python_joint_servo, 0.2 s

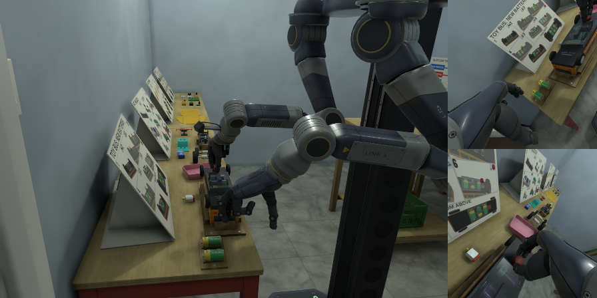R joints 82 -28 -92 94 -65 -90 83, 380 -149 112, 1 0 -100, 22 -97 0, 17, tips 17 31 125, 24 62 126, 6 65 126, -10 40 66, -21 39 59. L joints -56 -37 60 119 45 -63 -22, 351 255 152, 0 -1 -100, -91 42 0, 90, tips 15 5 124, 23 -99 126, 6 -100 125, -10 -40 66, -21 -39 60. Torso joints 720. Base. Camera 496 844 530, -13 -93 -34, -99 13 2
right.servo_j([1.435, -0.492, -1.605, 1.649, -1.136, -1.574, 1.447])
right.gripper.move(0.017)
right.move_thumb(0.017, 0.031, 0.125)
right.move_index(0.024, 0.062, 0.126)
right.move_middle(0.006, 0.065, 0.126)
right.move_ring(-0.010, 0.040, 0.066)
right.move_little(-0.021, 0.039, 0.059)
left.servo_j([-0.970, -0.638, 1.049, 2.073, 0.777, -1.092, -0.378])
left.gripper.move(0.090)
left.move_thumb(0.015, 0.005, 0.124)
left.move_index(0.023, -0.099, 0.126)
left.move_middle(0.006, -0.100, 0.125)
left.move_ring(-0.010, -0.040, 0.066)
left.move_little(-0.021, -0.039, 0.060)
torso.move(0.720)
base.move(0.000, 0.000, 0.000)

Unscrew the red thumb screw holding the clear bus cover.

right.servo_j([1.089, -0.431, -1.301, 1.799, -0.985, -1.354, 1.097])
right.gripper.move(0.001)
right.move_thumb(0.014, 0.037, 0.123)
right.move_index(0.023, 0.058, 0.124)
right.move_middle(0.006, 0.061, 0.124)
right.move_ring(-0.010, 0.040, 0.065)
right.move_little(-0.021, 0.039, 0.058)
left.servo_j([-0.972, -0.637, 1.053, 2.075, 0.777, -1.096, -0.377])
left.move_index(0.024, -0.100, 0.125)
left.move_middle(0.006, -0.099, 0.125)
torso.move(0.719)
